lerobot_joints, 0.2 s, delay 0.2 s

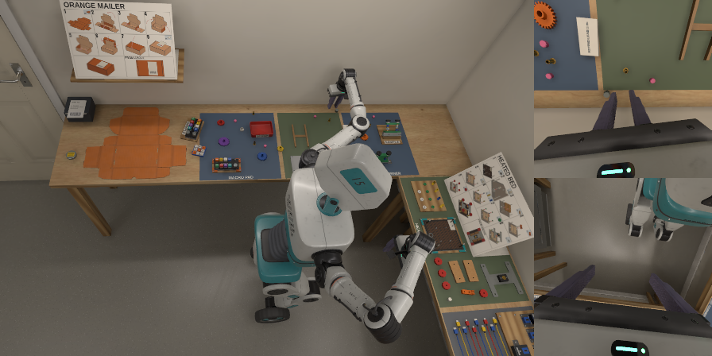R joints -11 136 44 121 -38 86 -128, 303 -217 1064, 0 0 -100, 0 100 0, 128. L joints 91 32 84 60 -90 -89 6, 300 752 878, -3 11 -99, -99 -15 2, 29. Torso joints 277. Base. Camera -340 -582 2394, 13 50 -86, 99 -9 10
{"right_j1.pos": -10.9, "right_j2.pos": 135.9, "right_j3.pos": 44.3, "right_j4.pos": 120.7, "right_j5.pos": -38.5, "right_j6.pos": 86.0, "right_j7.pos": -127.9, "right_grip.pos": 100, "left_j1.pos": 91.2, "left_j2.pos": 32.5, "left_j3.pos": 84.0, "left_j4.pos": 59.9, "left_j5.pos": -89.8, "left_j6.pos": -88.7, "left_j7.pos": 6.5, "left_grip.pos": 23, "t1.pos": 277.0, "forward.pos": 0.0, "left.pos": 0.0, "turn_left.pos": 0.0}

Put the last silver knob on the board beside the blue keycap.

{"right_j1.pos": -10.9, "right_j2.pos": 136.0, "right_j3.pos": 44.3, "right_j4.pos": 120.6, "right_j5.pos": -38.5, "right_j6.pos": 86.0, "right_j7.pos": -127.9, "right_grip.pos": 100, "left_j1.pos": 91.1, "left_j2.pos": 41.9, "left_j3.pos": 83.4, "left_j4.pos": 35.5, "left_j5.pos": -87.7, "left_j6.pos": -86.3, "left_j7.pos": 12.9, "left_grip.pos": 23, "t1.pos": 277.0, "forward.pos": 0.1, "left.pos": 0.0, "turn_left.pos": 0.0}
